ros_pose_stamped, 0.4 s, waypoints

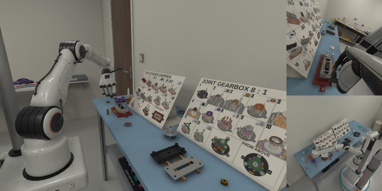R 447 394 78, 15 -11 -98, -28 -96 6, 0, tips 25 51 153, 26 80 156, 9 64 89, -14 60 80, -31 59 73. Base. Camera 163 -618 387, 43 86 -26, 89 -45 -1
pose: {position: {x: 0.4467, y: 0.3939, z: 0.0785}, orientation: {x: 0.986, y: -0.137, z: 0.081, w: 0.044}}
gripper: {position: 0.0000}
thumb: {thumb_x: 0.0247, thumb_y: 0.0511, thumb_z: 0.1535}
index: {index_x: 0.0259, index_y: 0.0798, index_z: 0.1562}
middle: {middle_x: 0.0090, middle_y: 0.0635, middle_z: 0.0891}
ring: {ring_x: -0.0145, ring_y: 0.0600, ring_z: 0.0796}
little: {little_x: -0.0311, little_y: 0.0592, little_z: 0.0726}
base: {forward: 0.0000, left: 0.0000, turn_left: 0.000}

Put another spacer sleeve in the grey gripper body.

pose: {position: {x: 0.4472, y: 0.3944, z: 0.0726}, orientation: {x: 0.986, y: -0.138, z: 0.080, w: 0.043}}
thumb: {thumb_x: 0.0255, thumb_y: 0.0568, thumb_z: 0.1512}
index: {index_x: 0.0269, index_y: 0.0741, index_z: 0.1540}
middle: {middle_x: 0.0090, middle_y: 0.0636, middle_z: 0.0891}
ring: {ring_x: -0.0148, ring_y: 0.0605, ring_z: 0.0792}
little: {little_x: -0.0303, little_y: 0.0587, little_z: 0.0732}
base: {forward: 0.0000, left: -0.0002, turn_left: 0.000}
